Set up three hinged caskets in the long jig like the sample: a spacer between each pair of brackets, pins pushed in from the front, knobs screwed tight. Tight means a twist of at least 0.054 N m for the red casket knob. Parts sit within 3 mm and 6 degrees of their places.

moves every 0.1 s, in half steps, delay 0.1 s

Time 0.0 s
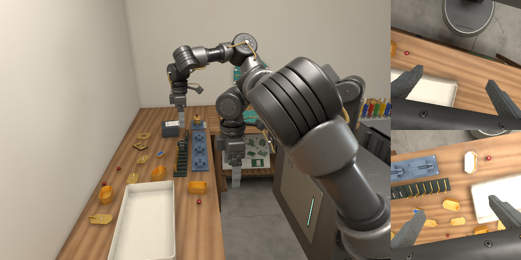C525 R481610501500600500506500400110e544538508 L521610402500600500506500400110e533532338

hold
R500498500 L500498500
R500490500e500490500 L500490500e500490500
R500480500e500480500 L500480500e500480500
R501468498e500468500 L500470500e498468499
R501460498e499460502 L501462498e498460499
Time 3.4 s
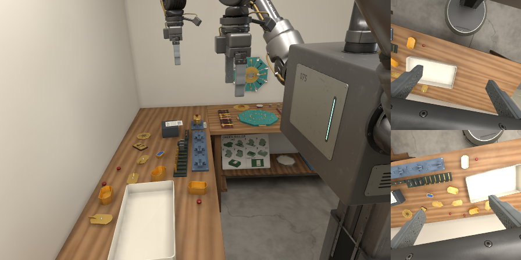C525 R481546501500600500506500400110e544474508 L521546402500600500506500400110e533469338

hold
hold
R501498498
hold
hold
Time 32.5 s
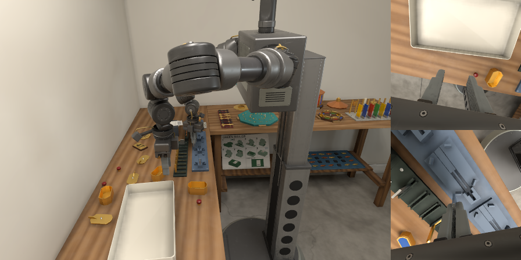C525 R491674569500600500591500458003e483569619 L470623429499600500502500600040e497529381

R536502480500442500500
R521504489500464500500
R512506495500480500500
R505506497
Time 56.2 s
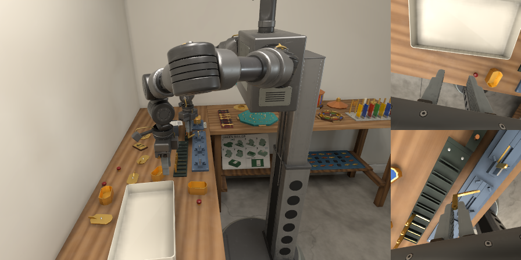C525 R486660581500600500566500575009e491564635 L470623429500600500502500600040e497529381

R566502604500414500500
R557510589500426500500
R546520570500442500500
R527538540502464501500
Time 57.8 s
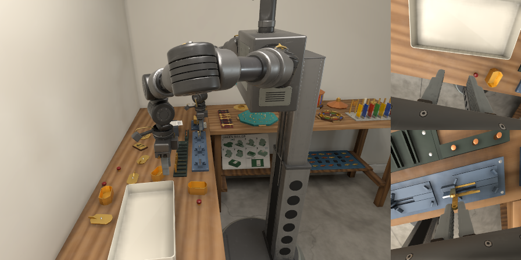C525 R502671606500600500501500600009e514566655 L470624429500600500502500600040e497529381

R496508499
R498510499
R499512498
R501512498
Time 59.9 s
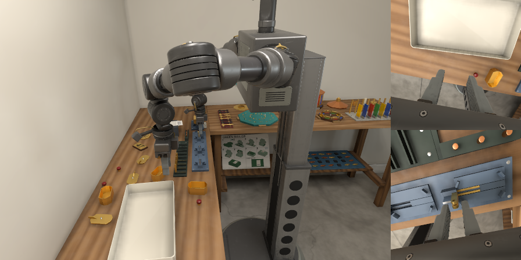C525 R502676605500600499501501600021e513569654 L470623429499600500502500600040e497529381

R489454480500514500500
R476470457500530500500
R461488428500548500503
R447498402500568500500e408516416
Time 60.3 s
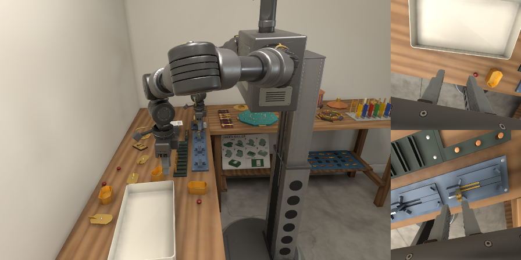C525 R500669602500600499509501600021e511566653 L470623429499600500502500600040e497529381

R437500384500580500500
R431500375502588499500
R432498373501590498500
R434500373500590500500
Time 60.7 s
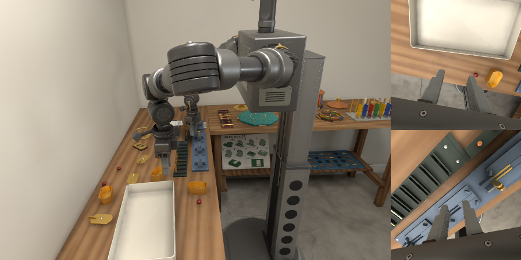C525 R491668585500600499548501588024e494570636 L470624429500600500502500600040e497529381

R433500375499590502500
R433500377500590500500
R437500384500584500500e458512384
R446500397500574500500e462496391
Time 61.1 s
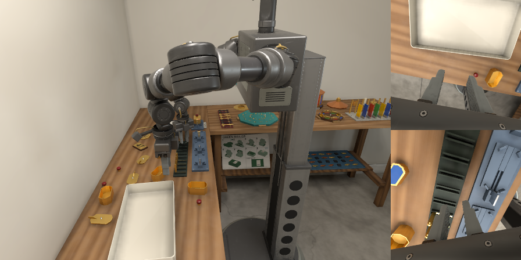C525 R476668558500600500591500540024e482574614 L470623429499600500502500600040e497529381

R460502423502556501500e473490414
R473508452499536502500e485496447
R487512480499516502500
R495516495499506502500
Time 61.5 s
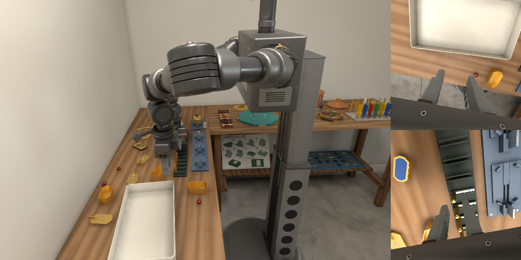C525 R468669542501600500600499502024e476574597 L470624429499600500502500600040e497529381

R500512500
R502508501500500500500
R500502500
hold
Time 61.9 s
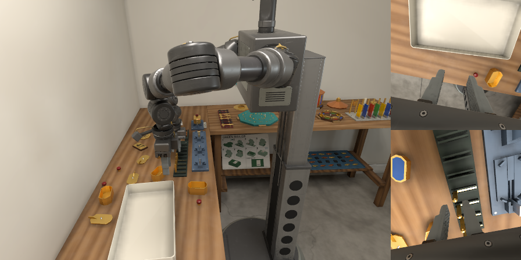C525 R467671542500600500600500500024e476575595 L470623430499600500502500600040e497529381

hold
hold
R499502502
R500516500500502500500
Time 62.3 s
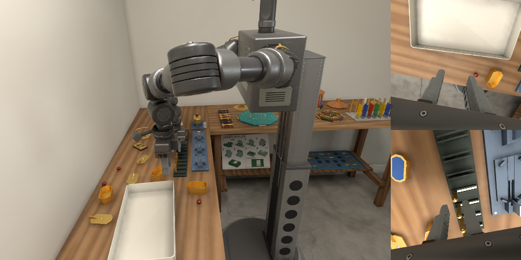C525 R467671542500600500600500500024e476575595 L470623429499600500502500600040e497529381

R500530500
R502536501
R499532502500500500476
hold
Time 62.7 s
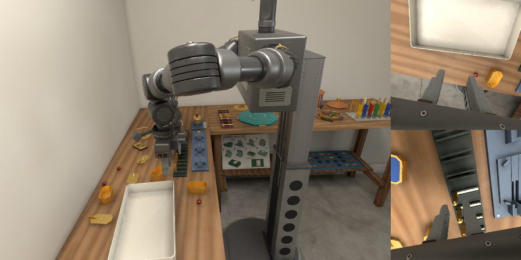C525 R467675542500600500600500499024e477578594 L470623429499600500502500600040e497529381

R502508501
hold
R502498501
R500490500
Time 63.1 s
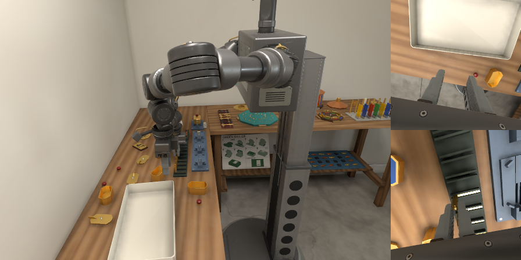C525 R467678542500600500600500499009e478580594 L470623429499600500502500600040e497529381

R499476502
R501458502500496500500
R509450506500490500500
R521460516500472500500
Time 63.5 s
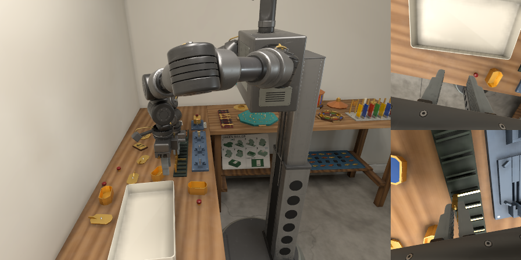C525 R467675542500600500600500499009e477577595 L470624429500600500502500600040e497529381

R532480527500454500500
R545496541500434500500
R554498547500420500500e507486543
R561500551500412500500e507482543
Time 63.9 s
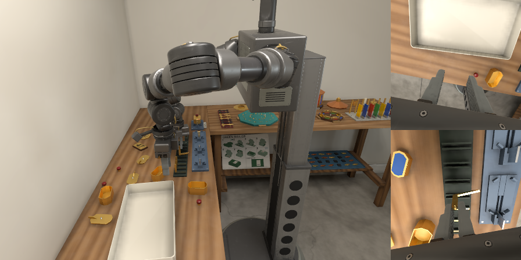C525 R473669546500600500597500526009e477573601 L470624429500600500502500600040e497529381

R563500551501412498500
R563500551501412498500
R561500553501410498500
R561500551500412500500
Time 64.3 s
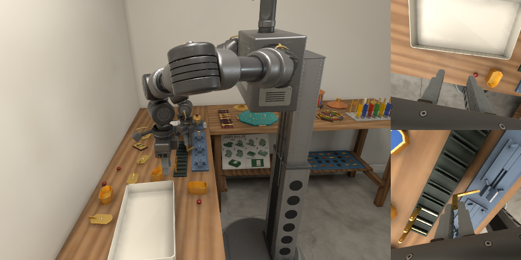C525 R484669556500600500567500574009e479571609 L470623429499600500502500600040e497529381

R559500550500414500500
R552500545500424500500
R540500535500440500500
R527504522501462498500
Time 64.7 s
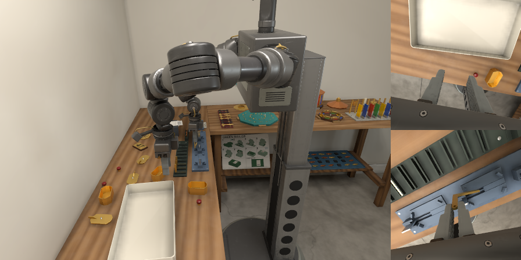C525 R495669565500600500518500598009e482570618 L470623429499600500502500600040e497529381

R514506510501480498500
R505508503
R500508500500498500500e499500498
hold
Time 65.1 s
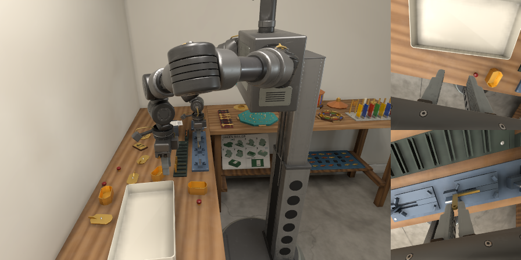C525 R499670568501600500500500600009e484571620 L470623429499600500502500600040e497529381

hold
hold
hold
R504502501499502502500
R506504500
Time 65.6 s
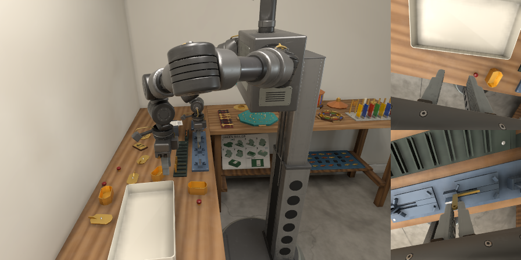C525 R498671568500600500500500600009e484571620 L470623429499600500502500600040e497529381

R506508500
R502510501
R500512500
R501512498
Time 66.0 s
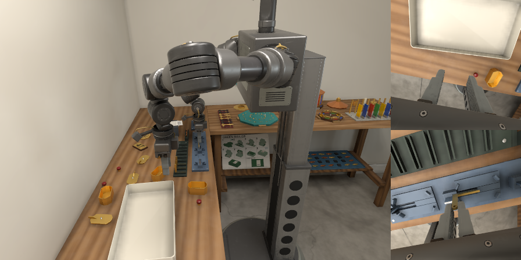C525 R499672568500600500501500600009e484572620 L470623429499600500502500600040e497529381

R501512498
R499512498
R498512499
R501512498
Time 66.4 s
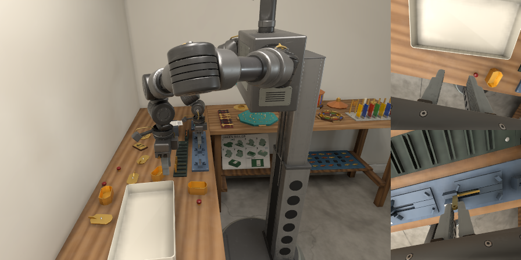C525 R499674568500600500501500600009e485574620 L470623429499600500502500600040e497529381

R500512500
R500512500
hold
hold
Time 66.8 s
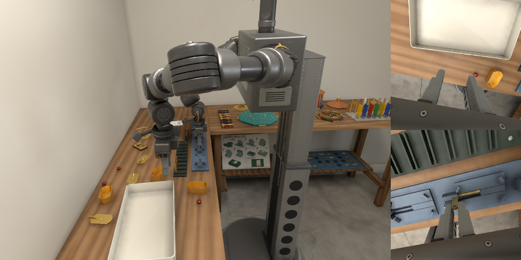C525 R499677568500600500501500600009e485576620 L470623429499600500502500600040e497529381

hold
R500500500500500500512
hold
hold
hold
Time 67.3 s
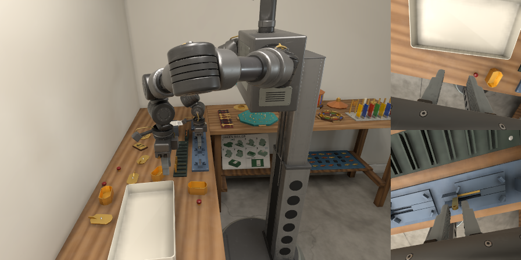C525 R499677568500600500501500600021e485576620 L470623429499600500502500600040e497529381

R500494500
R500484500
R501468498500502500500
R499454498500504500500
R490454489500514500500
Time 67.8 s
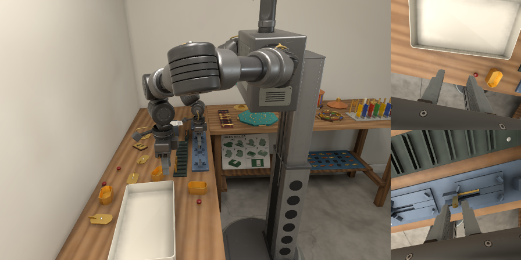C525 R499674568500600500501500600021e485574620 L470623429499600500502500600040e497529381

R477470477500528500500
R465488460500548500503
R452498446501568498500e476498448
R442500435500582500500e474498440
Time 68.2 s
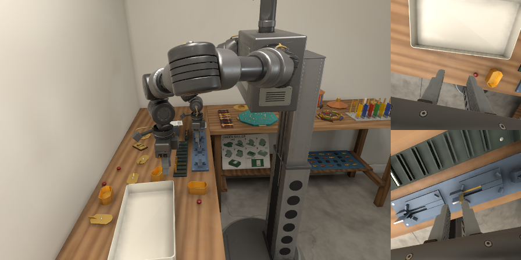C525 R496668564499600500518500598021e482570617 L470623429499600500502500600040e497529381

R437500432500588500500
R438500430500588500500
R438500430500590500500
R437500432500588500500
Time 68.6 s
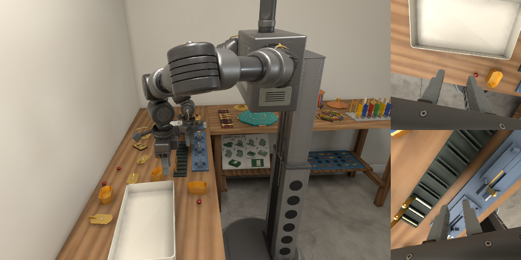C525 R484668551500600500566500575024e478571605 L470624429499600500502500600040e497529381

R437498432500588500500
R440498435500584500500
R449500443499574502500
R464504457499556502500e495506455
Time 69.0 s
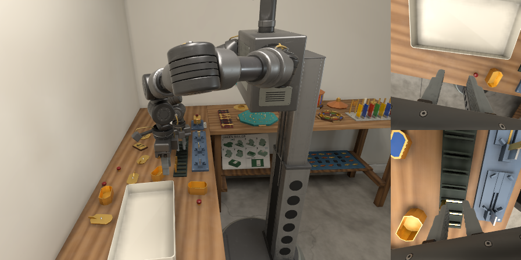C525 R473668539501600500596500527024e476573593 L470623429499600500502500600040e497529381

R477508476499534502500
R488512489500516500500
R495516497
R499514498
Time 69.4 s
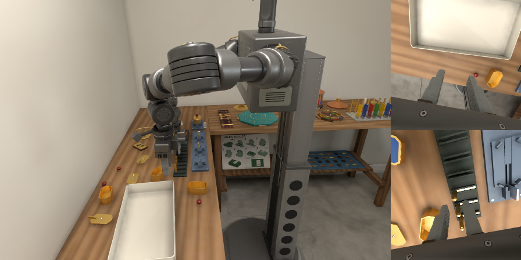C525 R467670533500600500600500500024e475575587 L470624429499600500502500600040e497529381

hold
R502502501
hold
hold
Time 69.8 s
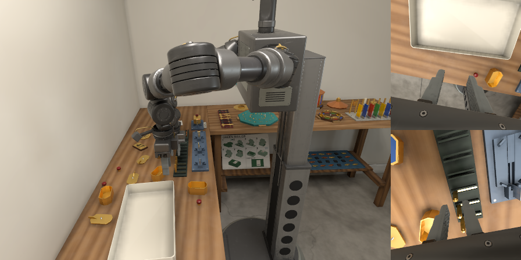C525 R467671532500600500600500500024e475576586 L470623429499600500502500600040e497529381

hold
R499502502500502500500
R499516502
R500530500
R502538501
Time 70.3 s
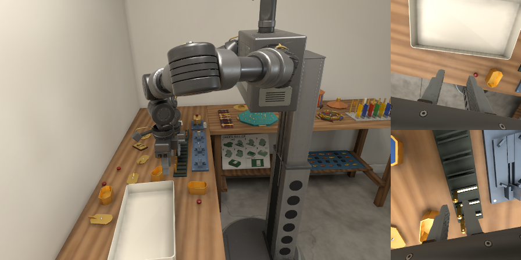C525 R467672533500600500600500499024e476576587 L470623429499600500502500600040e497529381

R500530500499500502476
R499520502
hold
hold
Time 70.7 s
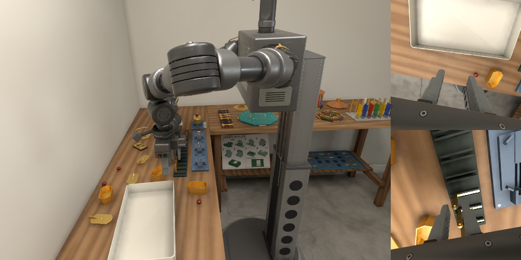C525 R467678533500600500600500499022e477580586 L470624429499600500502500600040e497529381

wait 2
R500498500
R500490500
R502476501
R503446503500496500500
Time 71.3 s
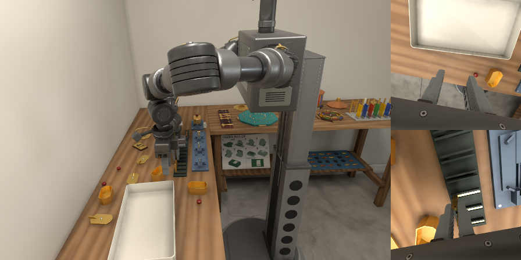C525 R467678533500600500600500499009e477580586 L470624429499600500502500600040e497529381

R508422508500490500500
R521416522500472500500e479424526
R537430539501454498500e483422535
R554458555501432498500e492438547
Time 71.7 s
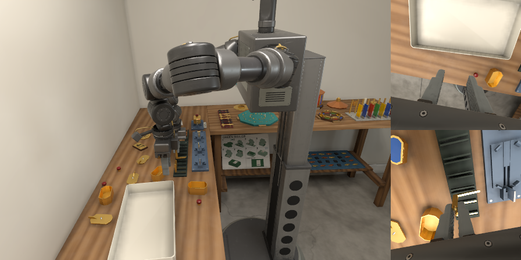C525 R468668533499600499600501503009e474572589 L470624429500600500502500600040e497529381

R564482564501418498500e504472557
R571496570501410498500e511490561
R570500572501410498500e513492561
R570500572500410500500
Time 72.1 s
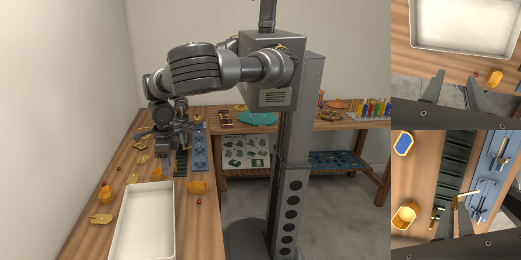C525 R478660544500600500589501546009e474564599 L470624429500600500502500600040e497529381

R570500572500410500500e521502561
R571500570500410500500e527512563
R567502567502414501500
R555510558500426500500
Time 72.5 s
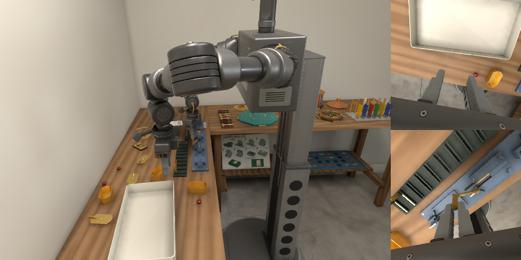C525 R493660559500600500541500591009e478564612 L470623429499600500502500600040e497529381

R544522545500442500500
R526540527501466498500
R513552512502484501500
R505548505502494501500
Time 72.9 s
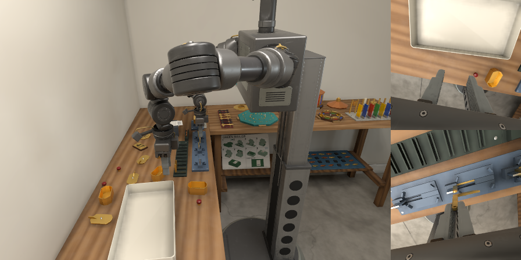C525 R502664568500600499503501600009e483568620 L470623429499600500502500600040e497529381

R502532501500498500500
R500514500
hold
hold
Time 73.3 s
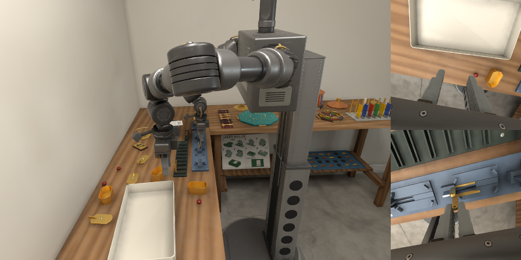C525 R502671568500600500500500600009e485573620 L470624429500600500502500600040e497529381

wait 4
R500500500
hold
hold
R496502499
R494504498500502500500
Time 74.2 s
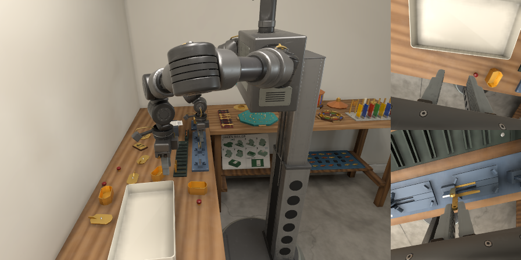C525 R502671568500600500500500600009e485574621 L470623429499600500502500600040e497529381

R494508498
R498510499
R500512500
R502512501
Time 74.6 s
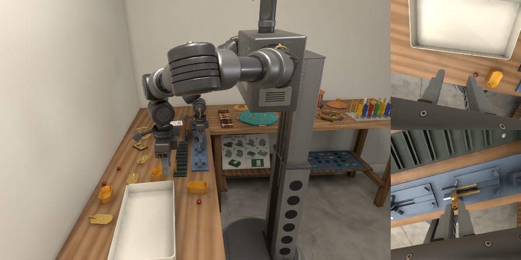C525 R501672568500600500501500600009e485574620 L470623429499600500502500600040e497529381

R502512499
R502512499
R501512498
R501512498
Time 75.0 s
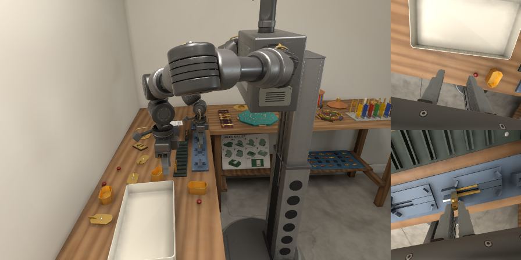C525 R501675568500600500501500600009e486576620 L470623429499600500502500600040e497529381

R501512498
R502512501
hold
R500504500
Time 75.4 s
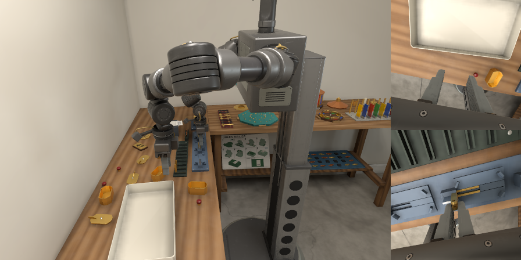C525 R501677568500600500501500600009e486578620 L470623429499600500502500600040e497529381

hold
hold
R501500498500500500512
hold
hold
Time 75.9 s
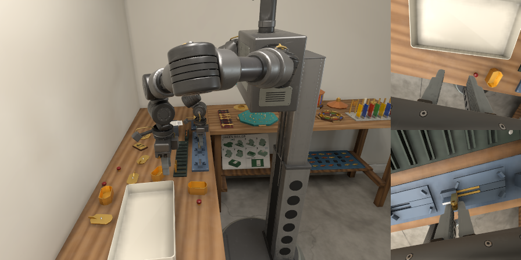C525 R501677568500600500501500600009e486578620 L470623429499600500502500600040e497529381

hold
hold
R501490502
R499478502
R498460499500502500500
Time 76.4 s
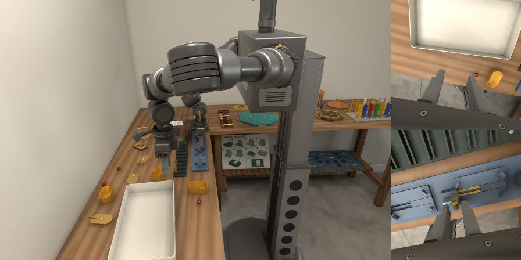C525 R501677567500600500501500600021e486578620 L470623429499600500502500600040e497529381

R496452493500506500500
R485460479500520500500e476466479
R473478462500536500503
R455492443500558500500
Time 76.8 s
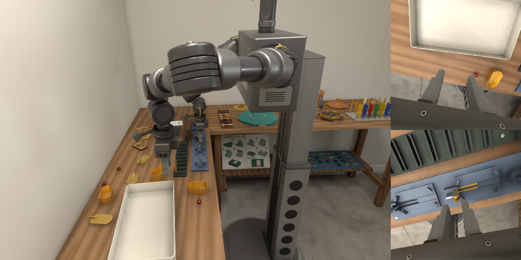C525 R500669566500600500506500600021e484573619 L470623429499600500502500600040e497529381

R443498425500574500500
R435500417500584500500
R434500413500588500500
R434500413500588500500
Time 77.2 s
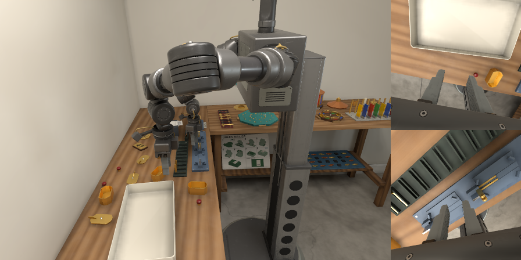C525 R492668556500600500541500591024e479572607 L470623429499600500502500600040e497529381

R432498410499590502500
R432500412499590502500e486506418
R433498415500588500500
R440498422500580500500
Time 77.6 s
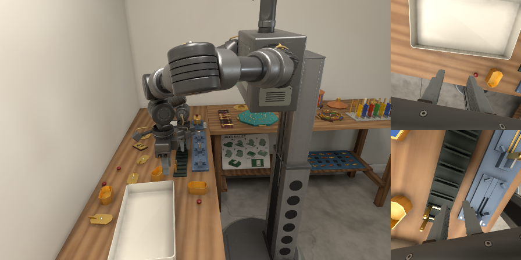C525 R478668537500600500588500548024e476574592 L470623429499600500502500600040e497529381

R449500433500568500500e497502433
R466506456499546502500e497496450
R480510474499526502500e497492464
R492514492499510502500
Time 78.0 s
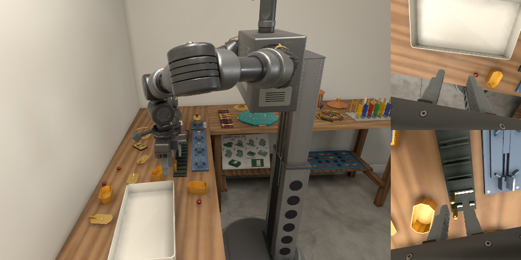C525 R469668525501600500600499507024e475574579 L470624429499600500502500600040e497529381

R497514497
R499512502
hold
hold
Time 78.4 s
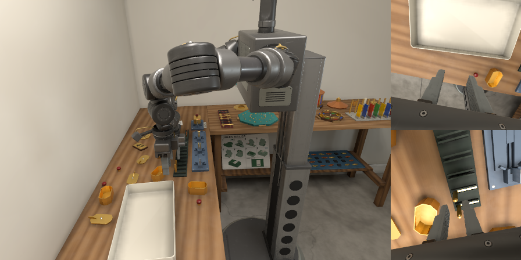C525 R467671523500600500600500500024e475575577 L470623429499600500502500600040e497529381

hold
hold
R500502500500502500500
R500516500
R500532500
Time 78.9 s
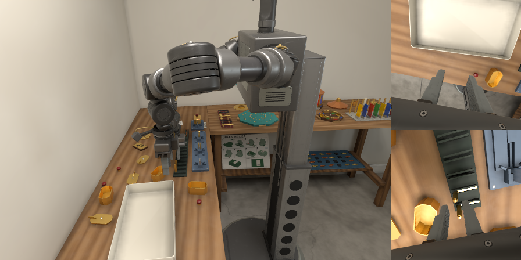C525 R467672523500600500600500499024e475575577 L470623429499600500502500600040e497529381

R501538502
R501532502500500500476
R500518500
hold
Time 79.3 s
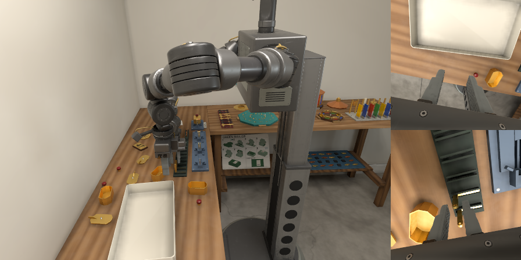C525 R467678523500600500600500499016e476579576 L470624429499600500502500600040e497529381

hold
R500498500
R500490500
R499476502
R503460503500496500500
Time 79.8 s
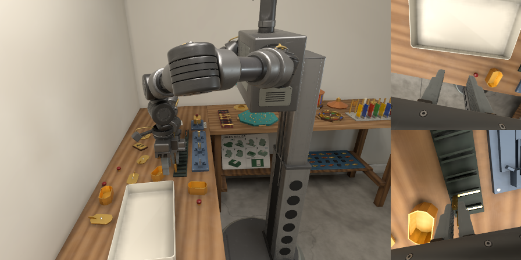C525 R467678523500600500600500499009e476579576 L470624429499600500502500600040e497529381

R508450502500490500500
R520460503500472500500
R533478507501452498500e492476508
R548494513501432498500e494482507
